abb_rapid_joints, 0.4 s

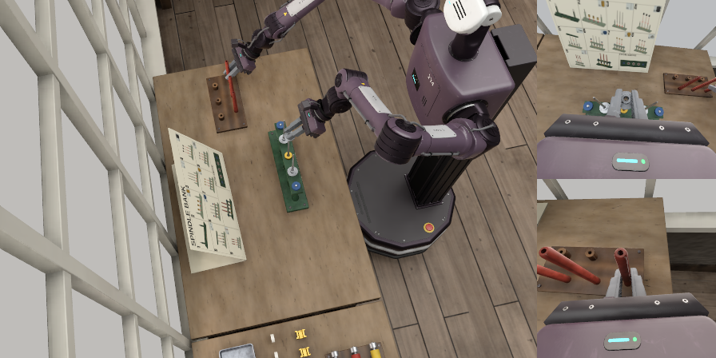R joints 80 55 -120 67 -8 0 -78, 687 -422 60, 71 9 -70, 13 -99 0, 15. L joints 121 9 -114 109 -70 -23 9, 544 0 283, 71 0 -70, 0 -100 0, 15. Torso joints 770. Base. Camera 745 768 1744, -6 -39 -92, -98 21 -2
T_ROB_R: MoveAbsJ [80.4,55.3,-119.7,66.6,-8.0,0.1,-77.9], vmax, fine, tool0;
T_ROB_R: g_MoveTo 14.7;
T_ROB_L: MoveAbsJ [120.5,9.4,-114.3,109.5,-69.5,-22.8,9.2], vmax, fine, tool0;
T_ROB_L: g_MoveTo 15.5;
Set_torso [769.7];
Set_base [0.0,0.0,0.0];

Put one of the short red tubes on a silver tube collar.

T_ROB_R: MoveAbsJ [80.3,55.1,-119.7,66.1,-8.1,0.4,-77.8], vmax, fine, tool0;
T_ROB_R: g_MoveTo 10.5;
T_ROB_L: MoveAbsJ [119.5,9.2,-115.0,108.8,-68.7,-23.9,8.7], vmax, fine, tool0;
T_ROB_L: g_MoveTo 0.4;
Set_base [0.2,0.0,0.0];
